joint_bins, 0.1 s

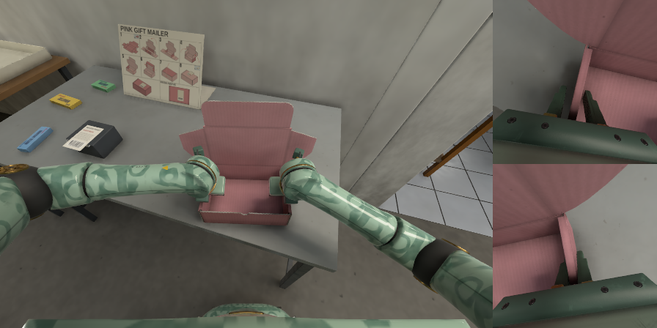R joints 36 25 -56 109 54 -113 95, 463 -120 813, 40 -3 -92, -2 -100 3, 9. L joints 68 31 -93 108 67 -99 112, 466 122 814, 39 9 -92, -1 -99 -10, 32. Torso joints 329. Base. Head 0 52. Camera 145 0 1357, 62 0 -79, 0 -100 0

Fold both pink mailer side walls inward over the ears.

128 128 128 128 128 128 128 0 128 128 128 128 128 128 128 75 128 128 128 128 128 128
